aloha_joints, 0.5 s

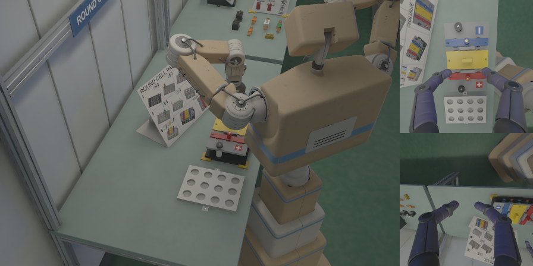R joints 139 38 -116 128 -71 19 41, 361 -259 337, 24 0 -97, -69 70 -17, 31, tips 0 -24 146, 0 24 146. L joints 109 21 -100 131 -72 -3 -109, 317 117 232, 19 -16 -97, -64 -77 0, 59, tips 0 39 146, 0 -37 147. Torso joints 592. Base. Camera -812 806 1369, 64 -30 -71, -42 -91 0
[1.900, 0.363, -1.742, 2.293, -1.252, -0.050, -1.906, 0.47, 0.000, 0.039, 0.146, 0.000, -0.037, 0.147, 2.425, 0.669, -2.017, 2.228, -1.246, 0.333, 0.714, 0.24, 0.000, -0.024, 0.146, 0.000, 0.024, 0.146, 0.592, 0.000, 0.000, 0.000]

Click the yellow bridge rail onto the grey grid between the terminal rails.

[1.896, 0.366, -1.745, 2.292, -1.251, -0.052, -1.910, 0.47, 0.000, 0.038, 0.146, 0.000, -0.037, 0.147, 2.425, 0.669, -2.017, 2.229, -1.246, 0.333, 0.715, 0.25, 0.000, -0.024, 0.146, 0.000, 0.024, 0.146, 0.592, 0.000, 0.000, 0.000]
